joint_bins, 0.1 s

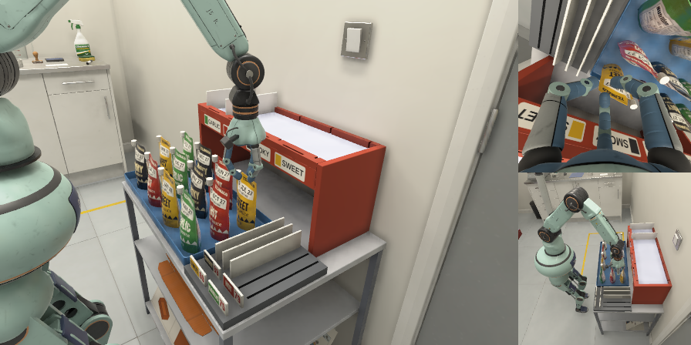R joints 19 36 106 3 32 -111, 460 -159 207, 2 -1 -100, 0 100 -1, 21, tips 0 -18 146, 16 9 147, -15 9 146. Torso joints 306. Base. Camera 57 -773 571, 52 73 -44, 82 -58 2

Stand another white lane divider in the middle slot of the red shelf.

135 134 128 130 122 118 37 128 128 128 128 128 128 128 128 128 128 128 128 128
